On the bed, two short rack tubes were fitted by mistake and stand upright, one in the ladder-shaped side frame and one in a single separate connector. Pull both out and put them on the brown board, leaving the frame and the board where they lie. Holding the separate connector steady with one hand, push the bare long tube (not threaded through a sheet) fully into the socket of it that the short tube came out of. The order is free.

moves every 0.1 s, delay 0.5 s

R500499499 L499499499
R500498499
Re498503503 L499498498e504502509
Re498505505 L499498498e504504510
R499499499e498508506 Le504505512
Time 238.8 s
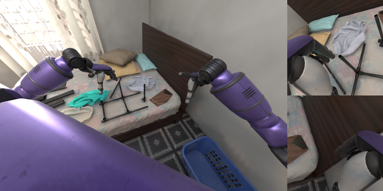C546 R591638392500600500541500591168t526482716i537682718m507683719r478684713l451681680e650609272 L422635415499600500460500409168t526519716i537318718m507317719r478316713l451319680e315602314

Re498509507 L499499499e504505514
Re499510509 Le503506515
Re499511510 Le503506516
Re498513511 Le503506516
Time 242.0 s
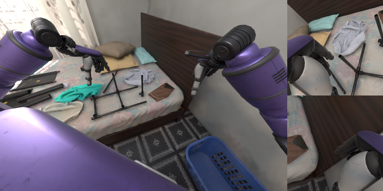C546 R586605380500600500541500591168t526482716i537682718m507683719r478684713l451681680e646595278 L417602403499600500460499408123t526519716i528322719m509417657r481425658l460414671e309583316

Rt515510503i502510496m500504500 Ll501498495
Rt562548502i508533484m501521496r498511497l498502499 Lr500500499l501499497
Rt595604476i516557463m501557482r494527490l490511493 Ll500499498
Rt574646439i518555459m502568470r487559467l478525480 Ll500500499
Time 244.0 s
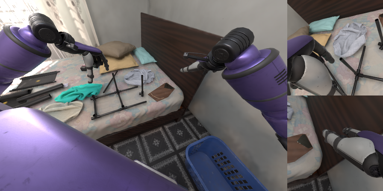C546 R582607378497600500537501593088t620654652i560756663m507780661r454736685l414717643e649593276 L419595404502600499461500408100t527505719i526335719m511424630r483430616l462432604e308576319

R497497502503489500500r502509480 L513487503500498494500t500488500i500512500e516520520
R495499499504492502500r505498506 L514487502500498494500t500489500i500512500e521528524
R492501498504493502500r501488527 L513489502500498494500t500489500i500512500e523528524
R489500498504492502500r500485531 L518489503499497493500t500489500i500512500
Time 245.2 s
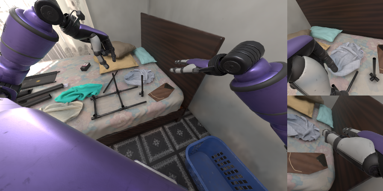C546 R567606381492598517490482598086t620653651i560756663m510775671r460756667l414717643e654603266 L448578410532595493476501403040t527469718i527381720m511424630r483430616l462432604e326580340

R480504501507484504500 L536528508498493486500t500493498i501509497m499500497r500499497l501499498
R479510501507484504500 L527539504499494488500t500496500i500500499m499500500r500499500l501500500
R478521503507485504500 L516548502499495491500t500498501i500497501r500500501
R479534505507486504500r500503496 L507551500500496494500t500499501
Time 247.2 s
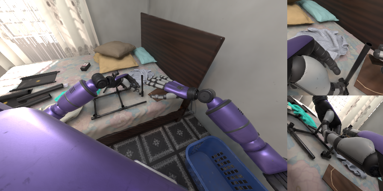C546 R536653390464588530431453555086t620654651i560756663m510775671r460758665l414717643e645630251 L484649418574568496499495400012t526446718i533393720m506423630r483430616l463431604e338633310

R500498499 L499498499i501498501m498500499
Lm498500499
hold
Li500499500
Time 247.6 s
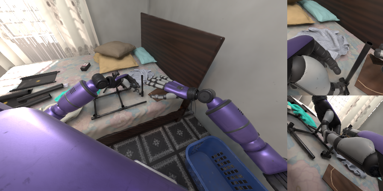C546 R537653390464588530431453555086t620654651i560756663m510775671r460758665l414717643e645630251 L484649418573568496500495400012t526446718i535392719m504424631r483430616l463432604e338633311

hold
hold
R496500496499500500500
R492501493499500501500
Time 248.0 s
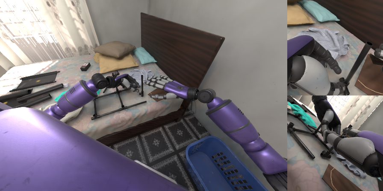C546 R537653390464588530431453555086t620654651i560756663m510775671r460758665l414717643e645630251 L483648418573568496500495400012t526446718i537391720m503423630r483430616l463431604e338633311

R492501493
hold
hold
hold
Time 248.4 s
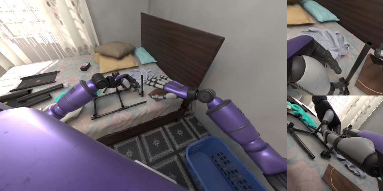C546 R536653390464588530431453555086t620654651i560756663m510775671r460758665l414717643e645630251 L483648418573568496500495400012t526446718i537392720m503423630r483430616l463431604e338633311

R491499506 L508504498
R483499512 L517508498
R478499515 L522511498
R480498514 L521510497e523515506
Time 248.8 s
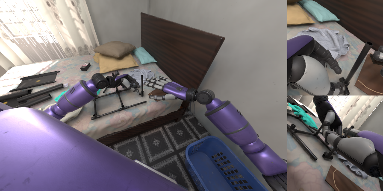C546 R534653388463588530432453556086t620654651i560756663m510775671r460758665l414717643e645631250 L483648418573568496500495400012t526446718i537392720m503423630r483430616l463431604e338633311

R481496513 L514509498e517511503
R481498512 L506510499e511509500
R481499512 L501509500e508507498
R482498512 L500510499e506506498
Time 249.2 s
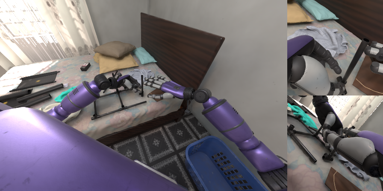C546 R529654393463588529431453556086t620653651i560756663m510775671r460758665l414717643e640631255 L490652417573568496499494400012t526446718i537392720m503423630r483430616l463431604e343637312

R483497512 L500510499e506506498
R482498511 L500511498e506506498
R484499510 L500512499
R486499508 L500515499
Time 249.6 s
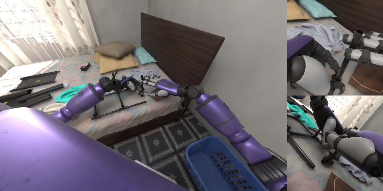C546 R520654398463589528431454556086t620653651i560756663m510775671r460758665l414717643e633629262 L493657417573569496500495400012t526446718i537392720m503423630r483430616l463431604e346640311

R489499507 L501514499t494501500
R489499506 Lt491501500i498498500
R490499506 Lt490501500i497498500
R491499505e492497508 Lt489501500i496498500r499500500
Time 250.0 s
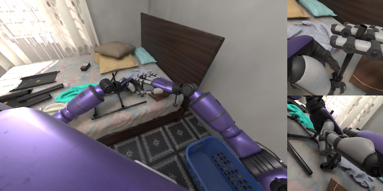C546 R514653404463589528431454556086t620653651i560756663m510775671r460758665l414717643e627628268 L493659417573568496499495400012t531445718i537392720m503423630r483430616l463431604e346640310

R491498505 Lt493498499i496499499m502500499r500500499
R491498505 Lt494495499i496503499m503500496r500499496l501500497
R493499503 Lt496491498i497507498m503501494r500500495l501499495
Lt496484496i498514496m503501494r500500495
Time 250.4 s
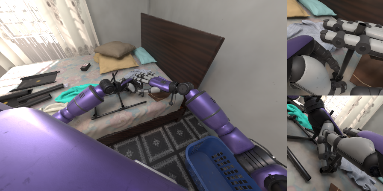C546 R509654407463588529431453556086t620653651i560756663m510775671r460758665l414717643e623628271 L493660418574567496499495400012t532445718i537392719m503423630r483430616l463431604e346640310

Lt497477493i499520493m502500494r500500495l501499496
Lt497479494i498516495m502500494r500499495l501499496
Lt497481495i498513496m502500495r500499495l501499496
Rt499504497i498500500 Lm502500495r500499495l501499496
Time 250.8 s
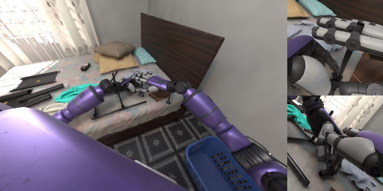C546 R506653409463588529432453556085t620653651i560756663m509775671r460758665l414717643e621627273 L494659418574567496499495400011t531445718i534392719m506424626r483429612l463431601e346640310

Rt493511493i494498503m500499500r501501498l501500501 Li499513496m501500495r500499495l500499496
Rt488519485i490497504m499499501r504501499l505499503 Li499513496m501499495r499499495l500499496
Rt483521483i490497505m499497503r507501499l511499505 Lm500499496r499499496l500499496
Rt488514489i494497504m501495506r507498502l513498505 Li499513496m500498497r499498497l500499497
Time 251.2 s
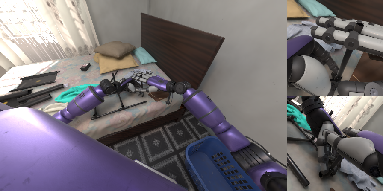C546 R506653409463588530432452556085t620653651i561756663m509775671r460758665l414717643e621627272 L494659418574567496499496400009t530445718i532395718m509424619r483429606l463429596e346641310

Rt489508496i494498502l510499503 Li498513496m501498497l500499498
Rt493503500r501505493l505502499 Li499513496r500497499
Rt497501499i494487511m503494506r500506492 Lr501498499l500500499
Rt506496501i492454525m503463526r501488509l501498501 Lt499481494
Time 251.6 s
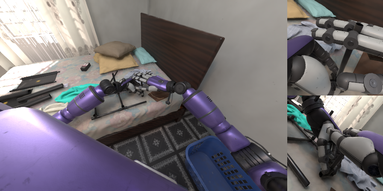C546 R506653409463588530432453556064t608673637i554752667m505773673r465756668l420716646e621627273 L494659418574567497499496400009t530445718i531395718m511423612r482428600l462428591e346641310

Rt511492504i490421519m504420530r504443528l505470520 Lr500499499
Rt512491504i491420503m504410512r507404519l510433521 Lr501499499l499500500
Rt510493503i494451490m504425490r505417498l512419502 Lr500499500
Ri496479495m503465491r503452489l507446490 Ll500500501
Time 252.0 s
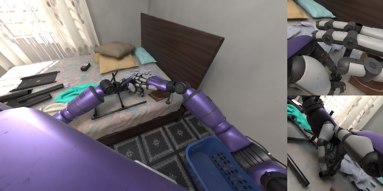C546 R506653409463588530432452555050t597680632i552746674m504768679r469752673l430715649e621627273 L494659418574567497499497400010t529445718i530395718m512421609r483425598l461427589e346641310

Ri496489498m503485496r501484494 Lr499500500
Rt500498503i496487496m503487495r501490495l501493496 Ll501499500
Rt499498503i496485494m503487495l501496496 Lt499483495i500511497
Ri496487495m503489495r500497497 L497517498t499487496i499507498l501500500
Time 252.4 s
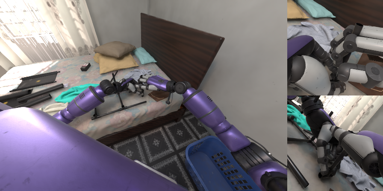C546 R506652409463588530432452555000t610671636i544656688m506666700r476657695l441645671e621627273 L494659418575567497499497400010t529445718i530395718m512421609r484424597l460427588e346641310

Ri496492497m503494498l500499499 L498519498t498490497i498504499r499500500l502500500
Ri496495499m503497499 Lt498492498i498502500
Ri495496500 Lt498493498i498501500
Ri495497500m504499501
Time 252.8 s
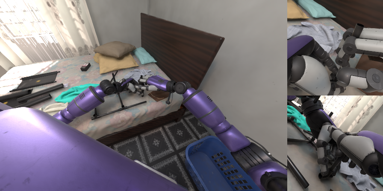C546 R505652410462588530432452555000t613668639i543641683m507646693r477638686l445621660e621627273 L494659418575567497499497400010t529445718i530395718m512421609r483424598l460426589e346641310

Ri495497501m504500502
Ri495498501m505501502
Ri494498501m505502502 Lt498492498i498502500
R501503501500500499500i494498501m505503502 Lt498491498
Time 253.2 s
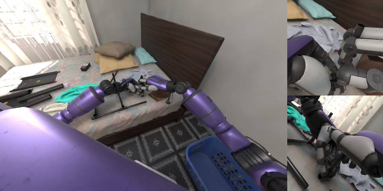C546 R505652410462587530432451555000t612667640i542638681m507642691r477637685l445620659e621627273 L494659418575566498499497400011t529445717i530396718m512421609r482424598l461426589e346641309

R500500501501500501500i494499501m506503502
R499497502502500502500m506503502
R499493503502501502500i493499500m507503502 Lt498492498i498501500
R499491502i493500500m507504501
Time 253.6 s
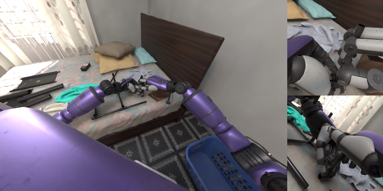C546 R505652410462587530432451555000t612667640i542638683m507643693r477637685l445620659e621627273 L494659418575566498499498400011t529446717i530396718m512421609r482424598l461426589e346641309

R499489501i493502500m507505501 Lt498493498i498500500
R499487501m508506500 L497519498
R499485501i492503500m508507500
R499484501503500502500i492504500 Lt498492498i498501500
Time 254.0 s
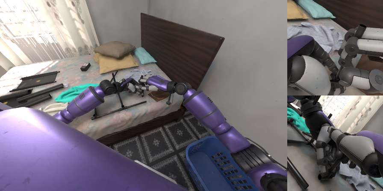C546 R505651410459586531433449554000t612667640i542637683m507643695r477637685l445620659e620628271 L494659418575566498499497400011t529446717i530396718m512421609r482424598l461426589e346641309

R500482501m508508499 Lt497490498i498502500
R500480500i491505499m509508499 Lt497489498i498503500
R499479500m509508499
R500483500i491505498 Lt497490498i498502500
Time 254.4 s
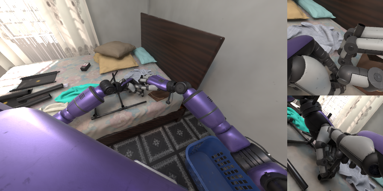C546 R505651409461587530433451555000t612667640i542637684m507644695r477637685l445620659e620627272 L494659418575566498499497400011t530446717i530396717m512421609r482424598l461426589e346641309

R500487500m510502499 Lt497493498i498500500
R501490500i490504498 Lt497495498i498498500m500500501l501501501
Ri490503499m510499499 Lt497496499i498496501m500501503r500501502l501501502
Rm510498498 Lt497497499m500502506r500502504l501502504
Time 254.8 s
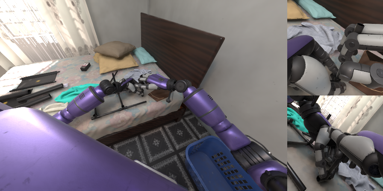C546 R505648410461587530432451555000t612667640i541639684m507650695r477637685l445620659e621626274 L494659418575566498499498400011t530446718i529396718m512421609r482424598l461426589e346641309

Rm510497498 Lt497494499i498499501r500502504
Ri489502499 Lt497492498i498501500m500500501r500500501l501500501
R501490500m510496499 L499520497m500499497r499499498l501499498
R501488500m510496499 L499521497m500499496r499499496
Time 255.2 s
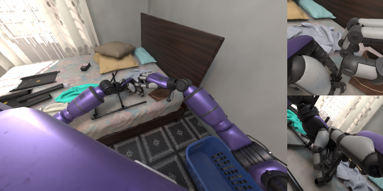C546 R505646410460587530433450554000t612667640i542641683m507651695r477637685l445620659e621626273 L494659418575566498499498400011t530446718i529396717m512421611r482425599l462427590e346641309

Rm510496499 Lt497493498i498500500r500499497l500499498
Ri489502499m511496498 Lm500499498r500499498
Ri488502499m511495498 Ll500499499
R501489500 Lt497491498i498501500
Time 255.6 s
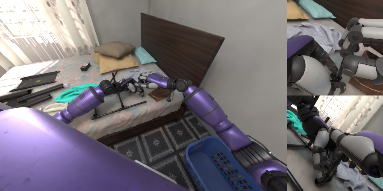C546 R505646410460587530433450554000t612667640i541641683m507650694r477637685l445620659e621626273 L494659418575566498499498400010t530446718i529396717m512422613r482426601l462428592e346641309

Rm511495498 Lt497490498i498502500
Rm511495498 Lt497489498i498503500l501500500
hold
Ri487503498 Lt497490498i498502500
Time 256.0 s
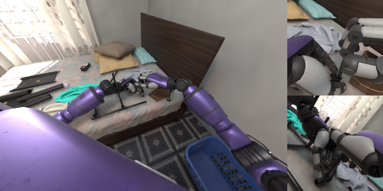C546 R505645410460587530433450555000t612667640i541640684m507649695r477637685l445620659e621625274 L494659418575566498499498400011t530446718i529396717m512421610r482425599l461427589e346641309

R501489500m511495498 Lt497494498i498499500
R501486500 Lt497495499i498497501m500501501r500500501l501501501
R501484500i487504498 L498522497t497496499i498496501m499501504r500501503l502502503
Rm512496498 Li498497501m499501506r500502504l502502504
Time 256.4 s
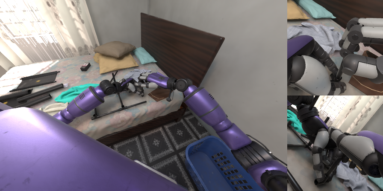C546 R505645410460587530433450555000t612667640i541640684m507648695r477637685l445620659e621625274 L494659418575566498499498400011t530446718i529397717m512421610r482425598l461427589e346641309

Ri487504497
Ri487505497m512497498 Lt496495498m500500502
Lt496494498i498498501m500500499r500500499l501499500
Li498499501m500500498r500499498l500499499
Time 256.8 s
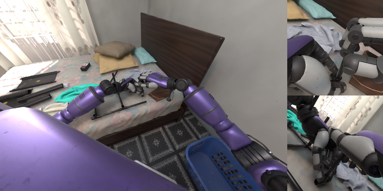C546 R505645410461587530433451555000t612667640i541640684m508646694r477637685l445620659e621625274 L494659418575566498499498400011t530446718i529396717m512422611r483425600l461428590e346641309

Rm513498499 Lt496491498i498501500m500499497r500499497l500499498
Lt496489498i498502500m500499497r499499497l500499498
Ri487506497 Lm500499497r499499497l501499498
R500485499m513499499 Lt496490498i498501500
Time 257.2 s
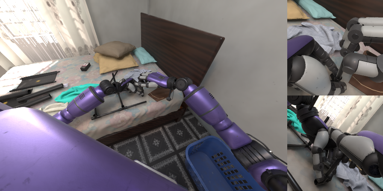C546 R505645410461587529432451555000t612667640i541640684m508646694r477637685l445620659e621624274 L494659418575566498499498400011t531446718i530397717m511422615r483427603l462429593e346641309

R500482499 Lt496492498i498500501m500500498l501499499
R500480499m514499499 L498522496t496494498i498498501m500500499
Lt496495498i498497501m500501502r500500501l501501501
R501483499i486507497m514500499 Lt495496499i497495501m500501505r500501503l501502503
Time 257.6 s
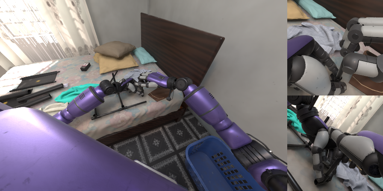C546 R505645410461587529432451555000t612667640i541640684m508646694r477637685l445620659e621624274 L494659418575566498499498400011t531446718i530397717m511421612r482425599l461427590e346641309

R501488498 Lt495497499m500501507r500502505l501502505
Rm514501500 Lt496494499i497498501m500501505
Ri486503499 Lt497492498i498500500m500500499r500500499l501500500
Ri486502499m514495501 Li498502500m500499496r500499496l501499497
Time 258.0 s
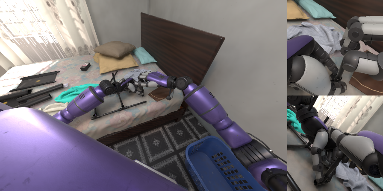C546 R505643410462588529432452556000t612667640i541640683m508645694r477637685l445620659e621623275 L494659418575566498499497400011t531446718i530396718m511421611r482425599l462427590e346641309

Ri486500499m514494501 Li498501500m500499495l501499496
Rm513493501 Lm500499496r500498497l500499497
Ri486499499m513492501 Lr500498498l500499498
Ri486499499
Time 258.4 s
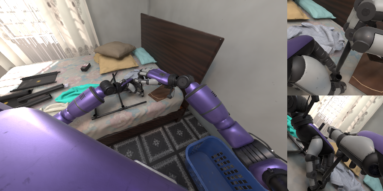C546 R505637411459585533434448553000t612667640i542645682m508651693r477637685l445620659e622624275 L494659418575566498499498400010t530446718i530396717m511423616r482427603l462429594e346641309

R500503500m513493500
R501504500i487500499m513493500
Ri487500499
R500502500i487500499
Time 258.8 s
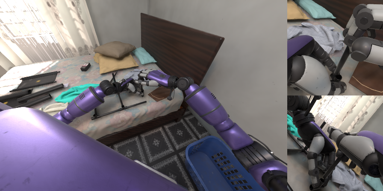C546 R505639410459585533434447553000t612667640i542643683m508649694r477637685l445620659e622625274 L494659418575566498499498400011t530446718i530396717m511421611r483425599l461427590e346641309

hold
hold
R500499499 L499520497m500500499r499500499
R500491499 L500509498t498496499i499500500r500500499
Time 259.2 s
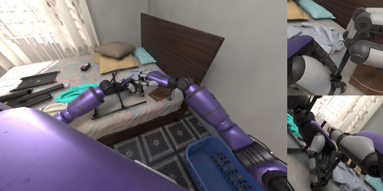C546 R505640410459585533434448554000t612667640i542641683m508647694r477637685l445620659e622625274 L494659418575566498499498400011t530446718i530396717m511421610r483425599l461427589e346641309

R501482499 L500496499t500501500i500499500m500500501r501500500
R502473498m513496501 L499486499t500502500i500498500m500500501r500500501
R502469497 L497477500t501503500i500498500
R502469496 L487473500i500499500r499500500
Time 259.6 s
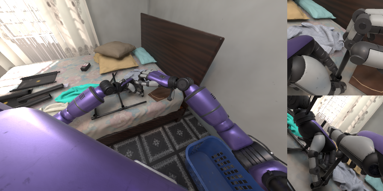C546 R505640410459585533434448554000t612667640i542641683m508646694r477637685l445620659e622625274 L494659418575566498499498400011t530446718i530396717m511421610r483425598l461427589e346641309

R502472497i487500499m513496500 L477476501t499502500i499497501m500502508r500503505l500501503
R501477497 L477481500t497502500i498495501m500500508r500505507l501503509
R501482497 L482487500t497501500i498495501m500504509r500505507l501502506
R501491498 L490495500i498497501m500501509r500501509l502504506e495492505
